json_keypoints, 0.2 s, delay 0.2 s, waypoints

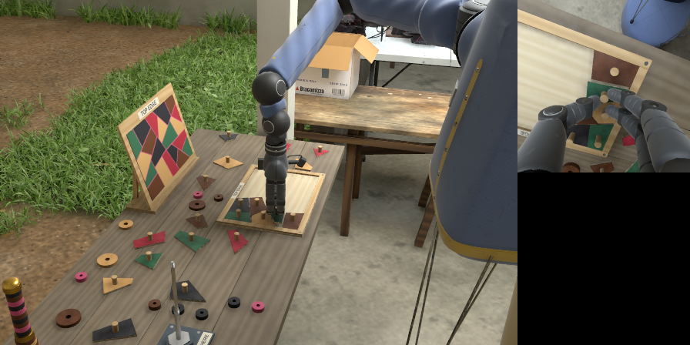R 556 -329 53, 0 0 -100, -16 99 0, 8, tips 0 -16 176, 15 15 178, -15 14 178. Base. Camera 358 1130 966, 15 -87 -48, -99 -17 0
{"arm": {"points": [556.4, -328.6, 173.2, 558.7, -342.9, 53.2, 554.2, -315.2, 53.1], "thumb": [0.0, -15.9, 176.3], "index": [15.2, 15.1, 178.4], "middle": [-15.2, 14.1, 177.7]}, "base": [0.0, 0.0, 0.000]}

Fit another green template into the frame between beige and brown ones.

{"arm": {"points": [547.8, -333.5, 171.6, 557.5, -341.1, 51.6, 553.7, -316.2, 52.3], "thumb": [0.0, -15.3, 176.4], "index": [15.2, 12.4, 177.6], "middle": [-15.2, 14.6, 177.8]}, "base": [-0.1, 0.0, -0.001]}
